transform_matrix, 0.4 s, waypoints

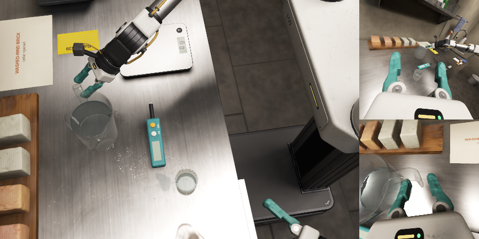R 669 -108 109, 76 23 -61, 30 -95 1, 33. L 336 331 297, 80 -60 -7, -60 -80 5, 72. Camera 486 404 977, -6 -40 -91, -99 15 0
right matrix: 0.584 0.298 0.755 0.669 0.191 -0.955 0.228 -0.108 0.789 0.011 -0.614 0.109; gripper: 0.033
left matrix: 0.085 -0.600 0.796 0.336 -0.003 -0.799 -0.602 0.331 0.996 0.049 -0.070 0.297; gripper: 0.072

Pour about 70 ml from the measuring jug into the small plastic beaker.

right matrix: 0.584 0.298 0.755 0.615 0.192 -0.955 0.228 -0.125 0.789 0.012 -0.615 0.164
left matrix: 0.084 -0.599 0.796 0.335 -0.005 -0.799 -0.601 0.331 0.996 0.047 -0.070 0.298
